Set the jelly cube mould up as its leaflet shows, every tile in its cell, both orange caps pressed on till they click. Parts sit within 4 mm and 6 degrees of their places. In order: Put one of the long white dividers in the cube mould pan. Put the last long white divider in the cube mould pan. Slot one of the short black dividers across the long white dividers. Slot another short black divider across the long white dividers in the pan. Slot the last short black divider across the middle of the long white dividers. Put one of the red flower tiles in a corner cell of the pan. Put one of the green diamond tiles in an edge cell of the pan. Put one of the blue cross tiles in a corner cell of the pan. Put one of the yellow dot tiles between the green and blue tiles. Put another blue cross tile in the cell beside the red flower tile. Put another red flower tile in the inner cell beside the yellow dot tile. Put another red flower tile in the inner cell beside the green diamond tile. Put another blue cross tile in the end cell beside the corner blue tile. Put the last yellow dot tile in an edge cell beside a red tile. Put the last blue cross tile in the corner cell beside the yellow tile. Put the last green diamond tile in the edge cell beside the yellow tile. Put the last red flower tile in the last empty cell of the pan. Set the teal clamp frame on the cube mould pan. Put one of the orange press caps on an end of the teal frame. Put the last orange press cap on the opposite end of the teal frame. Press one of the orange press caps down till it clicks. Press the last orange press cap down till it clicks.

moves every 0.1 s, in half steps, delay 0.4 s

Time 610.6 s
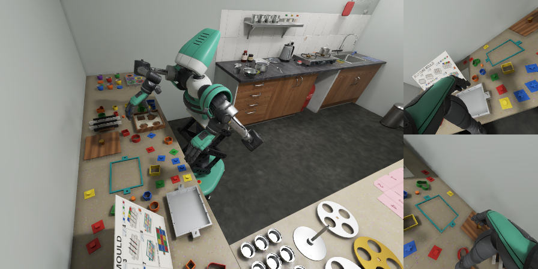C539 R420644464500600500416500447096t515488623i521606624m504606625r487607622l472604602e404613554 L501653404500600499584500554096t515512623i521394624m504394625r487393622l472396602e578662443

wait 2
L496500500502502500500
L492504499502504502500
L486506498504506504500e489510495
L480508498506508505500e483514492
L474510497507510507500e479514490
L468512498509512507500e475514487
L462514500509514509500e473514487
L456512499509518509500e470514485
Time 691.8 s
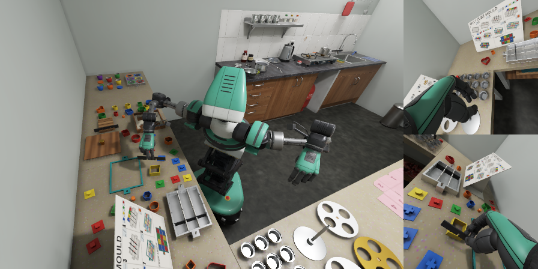C539 R439690429500600492504492400000t515541624i524553626m506554625r490543556l478542551e431663540 L598642366500600500550500587011t515466624i524440626m506440626r490460566l479461560e659649428

hold
R500498502
B500501501
B503508506
B508521515
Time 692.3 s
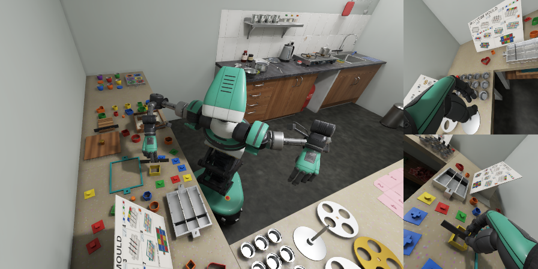C539 R443690425501600492515492401000t515541624i524553626m506554625r490543556l478542551e428662534 L598642366500600500550500587011t515466624i524440626m506440626r490460566l479461560e659649428

B513535526
B516546534
B518552539
B518553539
R500498502 B516548537
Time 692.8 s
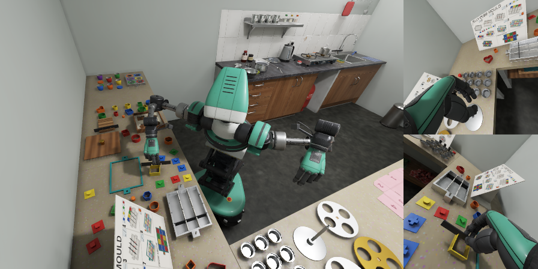C539 R448690418502600491517491402000t515541624i524553626m506554625r490543556l478542551e430662529 L605641363500600500547500588011t515466624i524440626m506440626r490460566l479461560e663649427

B514540531
B510528522
B505514511
Rt501517494i497490496m500492497
hold
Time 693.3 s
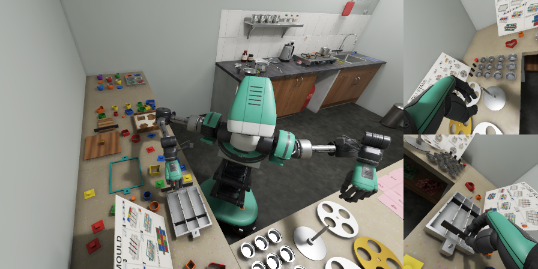C539 R482690381502600493531492405000t515541624i524553626m506554625r490543556l478542551e446662490 L645643349499600501534500594011t515466624i524440626m506440626r490460566l479461560e692649422

hold
hold
hold
hold
hold
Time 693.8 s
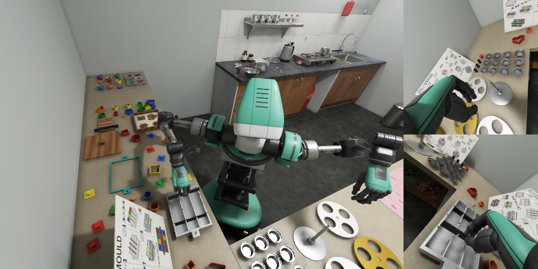C539 R488690376503600492534492406000t514541624i523553626m507554626r490543556l478542551e452662479 L652642349500600500531500595011t515466624i524440626m506440626r490460566l479461560e700649422

hold
hold
R502508500500502498500
R502516500500502496500
R500520500498504496500
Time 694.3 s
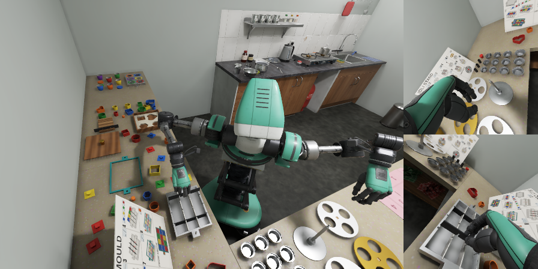C539 R489690375503600492534492406000t514541624i523553626m507554626r490543556l478542551e452662479 L653642348500600500531500595011t515466624i524440626m506440626r490460566l479461560e700649421

R500518498498504496500
R502512500t502517493i498491496m499491495
hold
hold
hold
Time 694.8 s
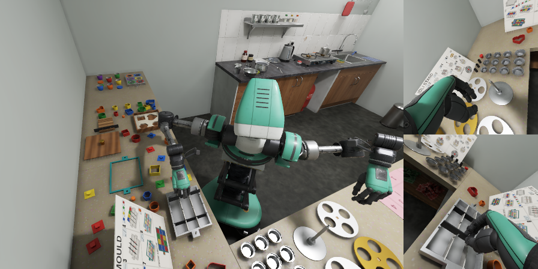C539 R489693375505600492532491406000t514541624i523553626m507554626r490543556l478542551e452662480 L653642348500600500531500595011t515466624i524440626m506440626r490460566l479461560e700649421

hold
R500500500500500498500
R500502500500498498500
R500506500
R498508500
R498506500
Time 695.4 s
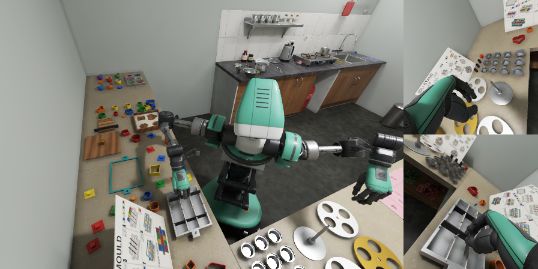C539 R489694375506599492531490406000t514541624i523553625m507553626r490543556l478542551e452663481 L653642348500600500531500595011t515466624i524440626m506440626r490460566l479461560e700649422

R496504500
R498506500498500504500
R502508500497500508500
R504510500497500510500
R504506500
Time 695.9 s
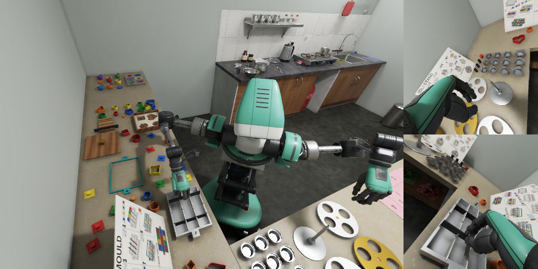C539 R489696375507599492532490406000t514541624i523553625m507553626r490543556l478542551e452663481 L653642348500600500531500595011t515466624i524440626m506440626r490460566l479461560e700649421

hold
hold
R500510502
R500520502
R502524500498500502500
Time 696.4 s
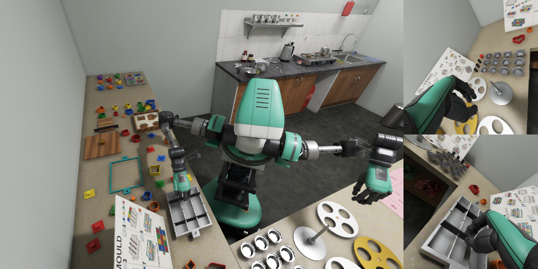C539 R489698375502600490532490406000t515541624i523553625m507553626r490543556l478542551e452663481 L653642348500600500531500595011t515466624i524440626m506440626r490460566l479461560e700649422

R502522500t502513496i499494498m499493497
R500514500t501504499i500498499m500498499
Rt500499500i500501500m500501500
Rt500499500i500501500m500501500
Rt500498500i499502500m500502500
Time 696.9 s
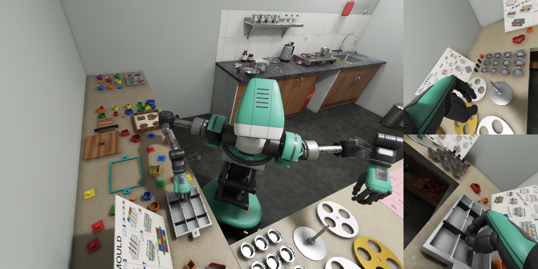C539 R489702375501599489533490406000t515541624i523553625m507553626r490543556l478542551e453663482 L653642348500600500531500595011t515466624i524440626m506440626r490460566l479461560e700649421

Rt500498500i500502500m500502500
Rt500495500i500505500m500506500r500499501l500499501
Rm500504500r500499502l500500503
Ri500503500r500498506l500499504
Rr500499504l501497504
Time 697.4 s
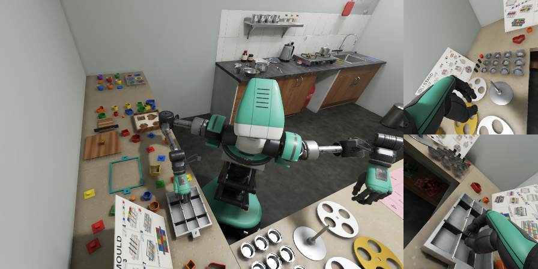C539 R489703375501599489533490406003t515538625i523555626m507556626r490543556l478542551e453664482 L653642348500600500531500595011t515466624i524440626m506440626r490460566l479461560e700649422

R500496502r500497504l501498505
R500482500m500500499r500498503
R498466502r500499503
R491460505500506500500l500500502
R479462512500514500500
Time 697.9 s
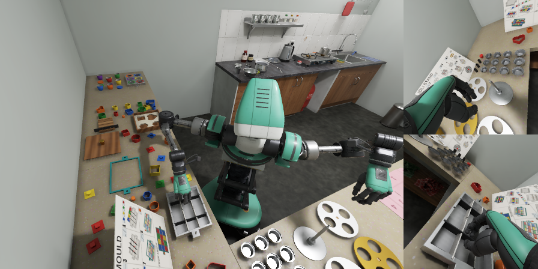C539 R489703375501599489533490406011t515534625i523560626m507560626r490541561l478540556e453664482 L653642348500600500531500595011t515466624i524440626m506440626r490460566l479461560e700649422

R463478522500524498500r500501501
R451492529500532498500r500501501
R446498532500536500500r500501501
R444500532500538500500r500500501
R442500532500538500500r500500501e518512540
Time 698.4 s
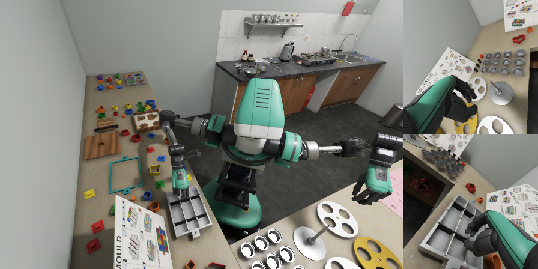C539 R486695377500599489526489404011t515533625i523560626m507560625r490539564l478539559e453663484 L653642348500600500531500595011t515466624i524440626m506440626r490460566l479461560e700649421

R442500534502536500500
R442498534500536500500
R442500534500538500500
R444500532500538500500
R444498532502538500500
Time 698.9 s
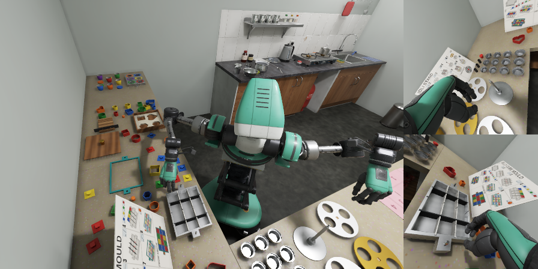C539 R470694386498599489491489401011t515533625i523560626m507560625r490540566l478539560e458665496 L653642348500600500531500595011t515466624i524440626m506440626r490460566l479461560e700648422

R442498532502538502500
R442500532500536502500e512506515
R442500532500536500500e510506515
R442498532500538500500e507504509
R444498534500538500500
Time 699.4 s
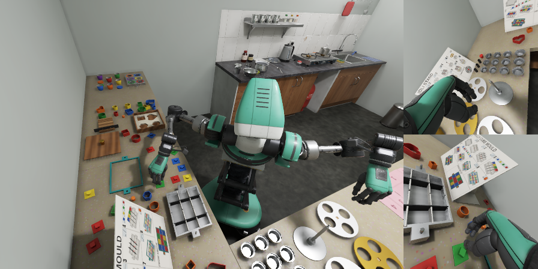C539 R454694395495599491457490410011t515533625i523560626m507560625r490540566l478539560e463666504 L653642348500600500531500595011t515466624i524440626m506440626r490460566l479461560e700648422

R444500534500538500500
R442500532502538500500
R442500532502536500500
R442498532500536500500
R442498532500538500500e495502493
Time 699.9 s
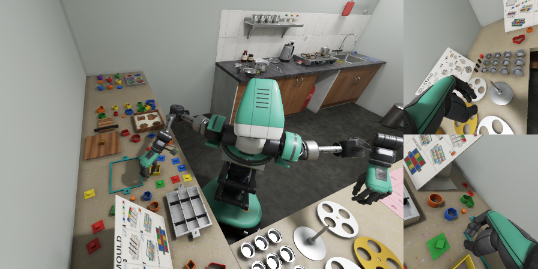C539 R438695404493599492428490431011t515533625i523560626m507560625r490540566l478539560e466667508 L653642348500600500531500595011t515466624i524440626m506440626r490460566l479461560e700649421

R444498532500538502500
R444500532502536502500
R442500534502536500500
R442500532500538500500
R442498532500538500500
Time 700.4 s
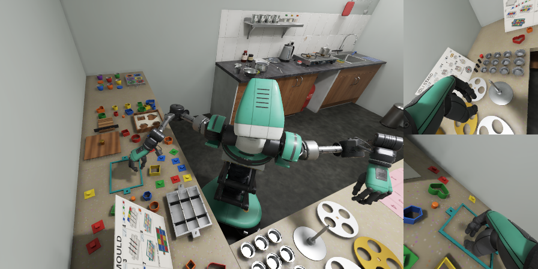C539 R422694413492600495409490460011t515533625i523560626m507560625r490540566l478539560e466666508 L653642348500600500531500595011t515466624i524440626m506440626r490460566l479461560e700649421

R442498532500538500500
R442498532500538500500
R442500532502536500500e485502476
R442500534502536502500e485504474
R442498534500538502500
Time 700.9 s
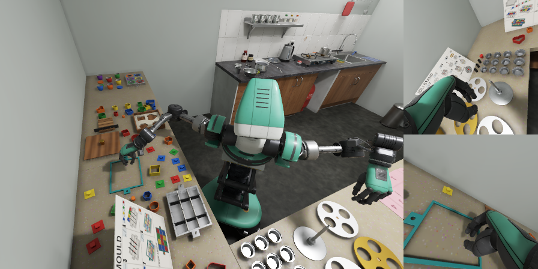C539 R406694422491600499401491495011t515533625i523560626m507560625r490540566l478539560e463664505 L653642348500600500531500595011t515466624i524440626m506440626r490460566l479461560e700649421

R442500532500538500500
R442498530500536500500
R442500532502536500500
R442500534502538500500
R442498532500538502500
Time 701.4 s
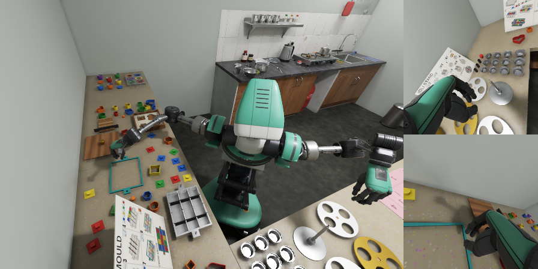C539 R390695431492600502405492530011t515533625i523560626m507560625r490540566l478539560e459664498 L653642348500600500531500595011t515466624i524440626m506440626r490460566l479461560e700649421

R442498532500538502500
R444498532500536500500
R449500529500532500500
R462500520502524502500
R474498513502516502500
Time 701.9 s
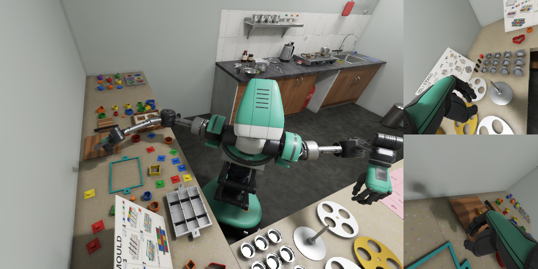C539 R374694440494600504421493561011t515533625i523560626m507560625r490540566l478539560e454663487 L653642348500600500531500595011t515466624i524440626m506440626r490460566l479461560e700649421

hold
hold
hold
hold
B499497497
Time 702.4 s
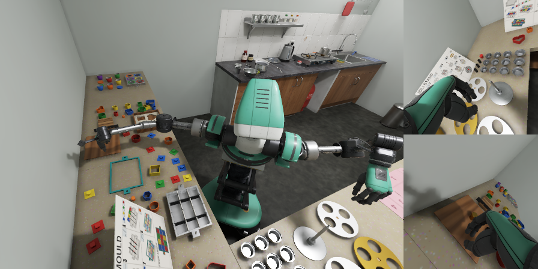C539 R364695446496600506438493578011t515533625i523560626m507560625r490540566l478539560e451663473 L653642348500600500531500595011t515466624i524440626m506440626r490460566l479461560e700649421

B497487487
R498502504 B495475474
R491508507 B492464463
B490458457
B490458456
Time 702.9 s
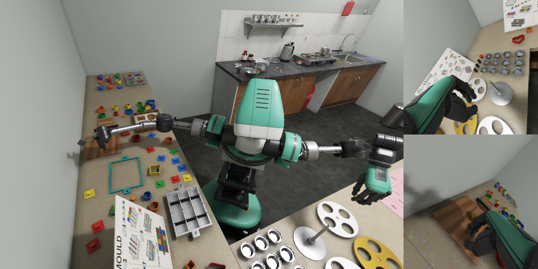C539 R363694448495600506438492578011t515533625i523560626m507560625r490540566l478539560e451663474 L652643348499600501532500595011t515466624i524440626m506440626r490460566l479461560e699649421

B491463460
B493471469
B496483482
hold
hold
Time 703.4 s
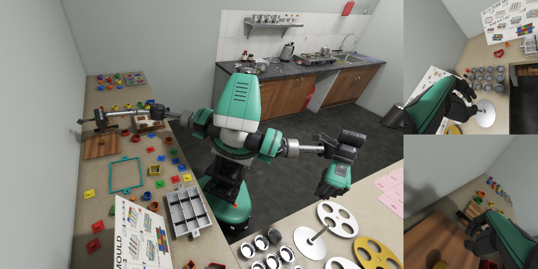C539 R344695493497600506450493587011t515533625i523560626m507560625r490540566l478539560e436663502 L614642352500600500546500589011t515466624i524440626m506440626r490460566l479461560e675649417

hold
hold
hold
hold
hold
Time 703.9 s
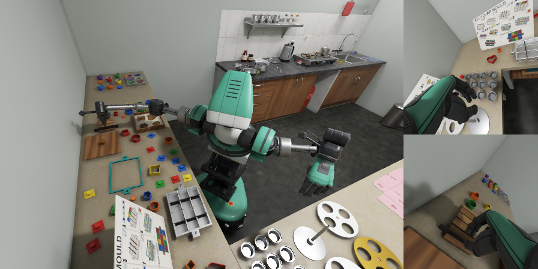C539 R341694507497600507454493589011t515533625i523560626m507560625r490540566l478539560e431662516 L605642353500600501550500587011t515466624i524440626m506440626r490460566l479461560e665649416

hold
hold
hold
R498508502
R498516502500502500500
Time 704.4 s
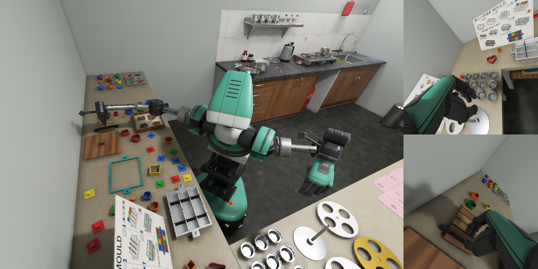C539 R340694507497600507454493589011t515533625i523560626m507560625r490540566l478539560e431663516 L604642353500600500550500587011t515466624i524440626m506440626r490460566l479461560e665649416

R500528502
R500536500
R500532500
R500522500
hold
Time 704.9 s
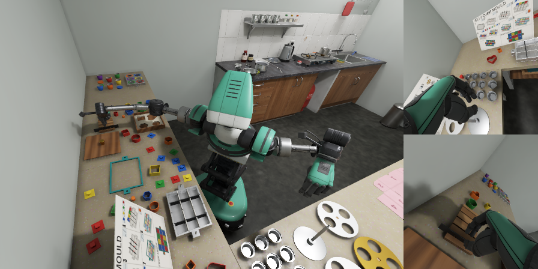C539 R340697507497600507455492589011t515533625i523560626m507560625r490540566l478539560e431663515 L604642353500600500550500587011t515466624i524440626m506440626r490460566l479461560e665649416

hold
Rt500504500i500497500m500498500
Rt500506500i500495500m500495500
Rt500506500i500495500
Rt500506500i500494500m500495500
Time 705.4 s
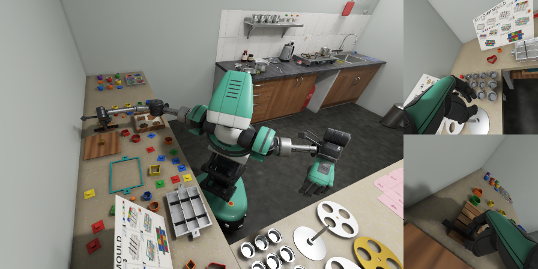C539 R340703507497600507455493589011t515533625i523560626m507560625r490540566l478539560e431664516 L604642353500600500550500587011t515466624i524440626m506440626r490460566l479461560e665649416

R500498500t500505500i500494500m500495500
R500484500t501504499i500498499m499499500
R500466498t501511496i499495498m499496498r500500498l501500498
R504448496500494500500t502518493i498493496m499494496r500500497
R509442491500488500500t502519492i498492496m499492495l501500497
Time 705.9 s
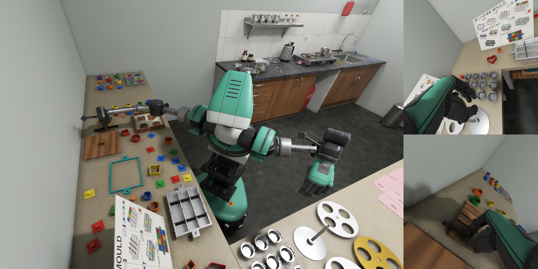C539 R340703507497600507455493589001t515539625i524555626m507555626r490540566l478539560e431664516 L604642353500600500550500587011t515466624i524440626m506440626r490460566l479461560e665649416

R516460482500480500500t502519493i498490496m499491495r500500497
R523484474500472500500t502518493r500500497l501500497
R526496469498466500500r500500497
R528498469498462498500r500500497l500500498
R530498469500462498500r500500497l500500498
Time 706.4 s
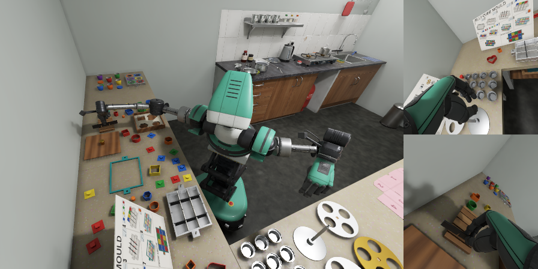C539 R341692506496600506450493586000t515542624i524554626m506555625r490540563l479539557e432663517 L604642353500600500550500587011t515466624i524440626m506440626r490460566l479461560e665649416

R530500467500464500500
R528500467498464500500r500501498l500501498
R528500467498462500500
R528498469498462500500e519504528
R528498469500464498500r499501499l500501499e517508524
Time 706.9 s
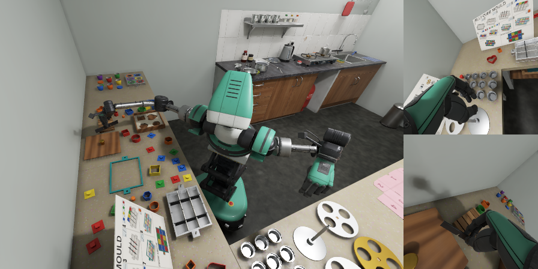C539 R349691497494600505424492565000t515541625i524554626m506555625r491540559l479539554e437662528 L604642353500600500550500587011t515466624i524440626m506440626r490460566l479461560e665649416

R528498469500464498500
R528500467498464500500
R528500467498464500500i497490496r500502499l500501499
R528498469498462498500
R528498469500462498500
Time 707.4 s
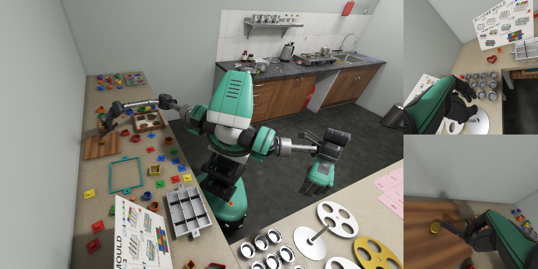C539 R356691488493600503406492535000t515541625i524554626m506555625r490541557l479541552e442663536 L604642353500600500550500587011t515466624i524440626m506440626r490460566l479461560e665649416

R528500469500464500500
R528500467498464500500
R528498467498464500500
R526498467498462500500
R526498469498462500500
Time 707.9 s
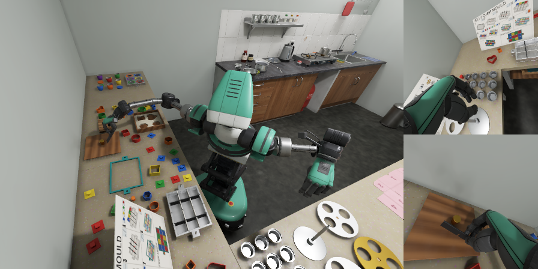C539 R364691479493600500400493500000t514541625i524554626m506555625r490543556l478542551e447663542 L604642353500600500550500587011t515466624i524440626m506440626r490460566l479461560e665649416

R528498469500464498500e506510505
R528498467500464498500
R528500467498462500500
R528496469498462500500
R528498469500464500500
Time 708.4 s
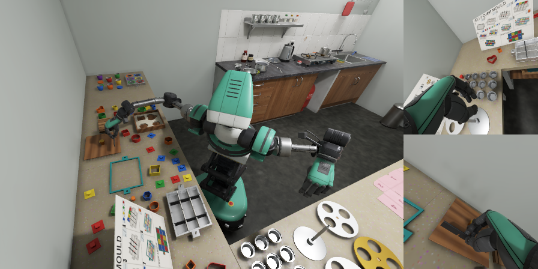C539 R371690470493600497406492466000t514541625i524554626m506555625r490543556l478542551e450664544 L604642353500600500550500587011t515466624i524440626m506440626r490460566l479461560e665649416

R528498467500464500500
R528500467498464498500
R526500467498464498500
R526500469500462500500
R528498469500462500500
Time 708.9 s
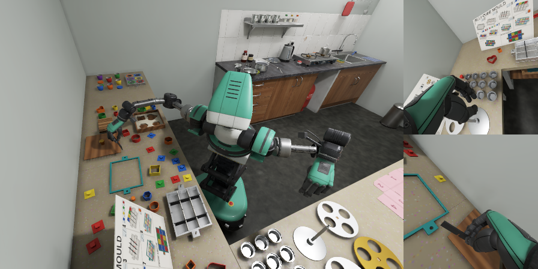C539 R379690460494600495424492436000t514541625i524554626m506555625r490543556l478542551e450665544 L604642353500600500550500587011t515466624i524440626m506440626r490460566l479461560e665649415

R528498467498464498500
R528498467498464498500
R528500469500464500500
R526498469500464500500
R526498469498464500500
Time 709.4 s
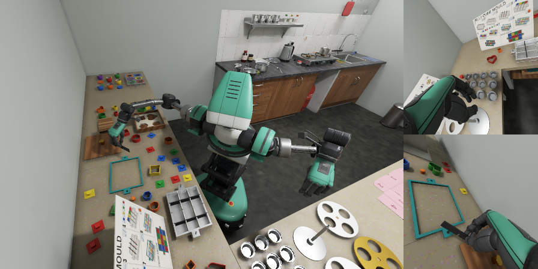C539 R387690451496600493451492413000t514541625i524554626m506555625r490543556l478542551e447665542 L604642353500600500550500587011t515466624i524440626m506440626r490460566l479461560e665649415

R523498470498466500500
R519500478500476500500
R511500487500486498500
R505500494500492498500
hold
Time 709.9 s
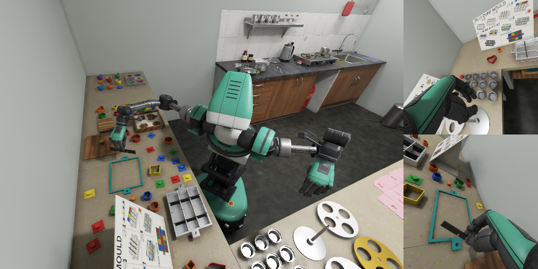C539 R394690442499600492483491402000t514541625i524554626m506555625r490543556l478542551e443665537 L604642353500600500550500587011t515466624i524440626m506440626r490460566l479461560e665649415

Rt502517493i497489495
hold
hold
B499505505
B498515514
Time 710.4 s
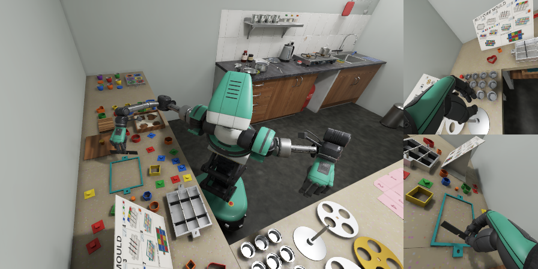C539 R396690440500600492493492401000t514541625i524554626m506555625r490543556l478542551e441664534 L604642353500600500550500587011t515466624i524440626m506440626r490460566l479461560e665649415

R506496499 B497526524
B495535532
B493543540
B492550546
B492554550
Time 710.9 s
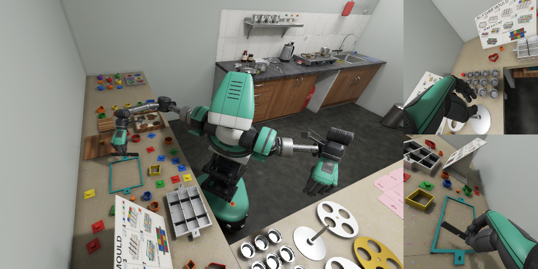C539 R400691434501600492496492400000t514541624i523553625m506554625r490543556l478542551e443664531 L611642353500600500547500588011t515466624i524440626m506440626r490460566l479461560e669649416

B491556552
B490556553
B491554551
B492550548
B493545543
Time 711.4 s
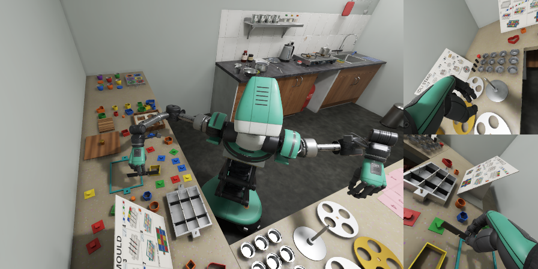C539 R437690399502600492513492401000t514541624i523553625m506554625r490543556l478542551e460664504 L658642354500600500532500595011t515466624i524440626m506440626r490460566l479461560e701649425

B494538536
B496529527
B497519518
B499509508
hold
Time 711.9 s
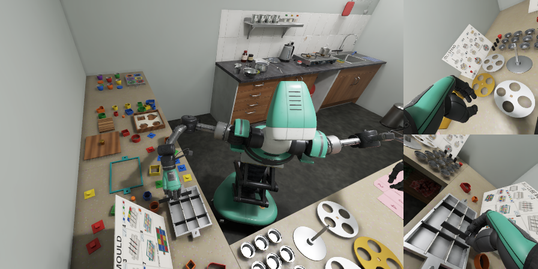C539 R482690369503600493530492405000t514541624i523553625m506554625r490543556l478542551e486664476 L707642365499600500514500599011t515466624i524440626m506440626r490460566l479461560e738649444

hold
R498500500
hold
hold
hold
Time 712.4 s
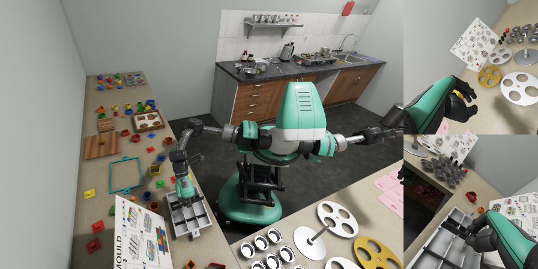C539 R493690363503600493535492406000t514541624i523553625m506554625r490543556l478542551e496664468 L719642370500600500510500600011t515466624i524440626m506440626r490460566l479461560e749649451

hold
R500508500502504500500
R500518500502506498500
R500522500502508498500
R500520500502508498500
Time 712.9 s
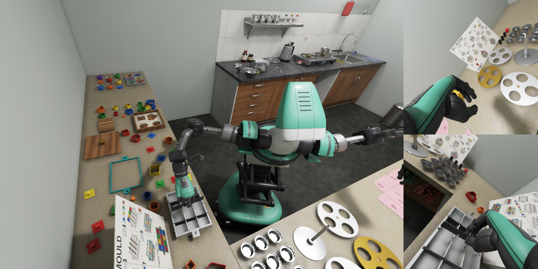C539 R493690363503600493534492406000t514541624i523553625m506554625r490543556l478542551e496664468 L719642370500600500510500600011t515466624i524440626m506440626r490460566l479461560e749649451

hold
hold
R500500500
hold
hold
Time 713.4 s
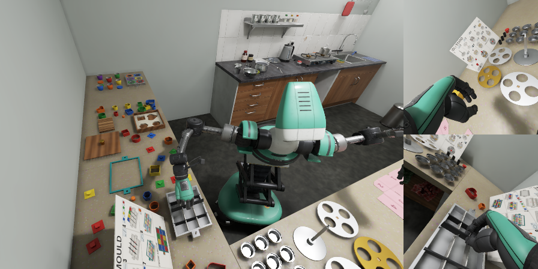C539 R493694363504600495529494404000t514541624i523553625m506554625r490543556l478542551e496664469 L719642370500600500510500600011t515466624i524440626m506440626r490460566l479461560e749649451

R500504500
R500508500
R498506500502500500500
R496504500
R498506500500500502500
R502508500497500508500
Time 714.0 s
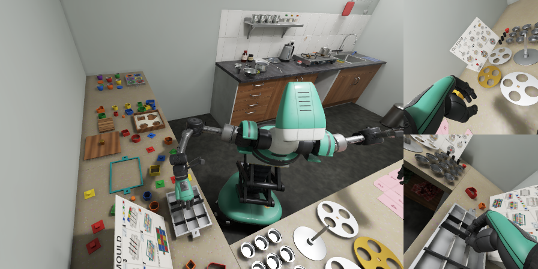C539 R493695363504600494529493404000t514541624i523553625m506554625r490543556l478542551e496664469 L719642370500600500510500600011t515466624i524440626m506440626r490460566l479461560e749649451

R502510502495500510500
R502508502497500506500
hold
Ri499490496m500490495
R500500500
